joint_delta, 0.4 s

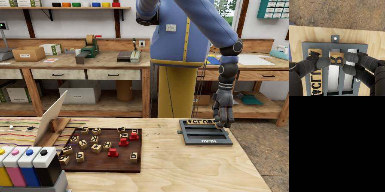R joints 112 -15 -127 104 -46 5 -167, 585 263 57, 12 2 -99, 96 23 12, 26, tips 0 -25 159, 15 24 160, -15 23 160. Torso joints 721. Base. Camera 1360 93 554, -87 -23 -44, -25 97 0

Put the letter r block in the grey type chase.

R488505509497484495494485t500506497i500495498m500496498 T501 B500500500
